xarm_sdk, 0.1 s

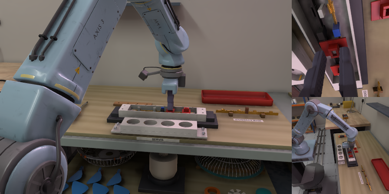R 589 -180 68, 0 0 -100, 100 0 0, 20. Base. Camera -241 -236 367, 94 15 -32, 16 -99 -1
arm.set_servo_cartesian([588.5, -179.9, 67.6, 180.0, 0.1, 89.9])
arm.set_gripper_position(231)
base.move(0.0, 0.0, 0.0)

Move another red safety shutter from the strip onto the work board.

arm.set_servo_cartesian([587.4, -179.2, 61.0, 180.0, 0.1, 89.9])
